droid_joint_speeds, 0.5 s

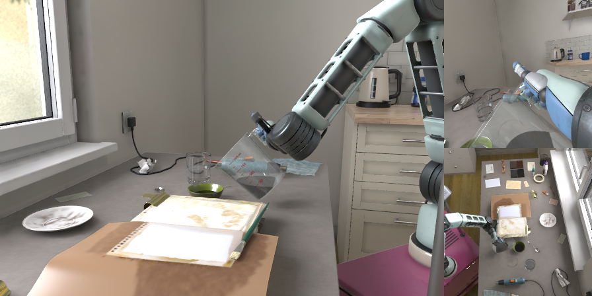R joints -79 15 1 125 98 -84 10, 552 366 170, 80 29 -52, 53 -75 40, 0, tips 55 80 67, 19 37 51, 4 40 50, -10 38 47, -25 40 49. Camera -283 863 348, 88 -43 -20, -44 -90 0

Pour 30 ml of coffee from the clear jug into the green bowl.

[0.10, 0.11, 0.01, -0.24, 0.22, 0.06, -0.68, 1.00, 0.000, 0.000, 0.000, 0.000, 0.000, 0.000, 0.000, 0.000, 0.002, 0.000, 0.000, 0.000, 0.000, 0.000, 0.000]
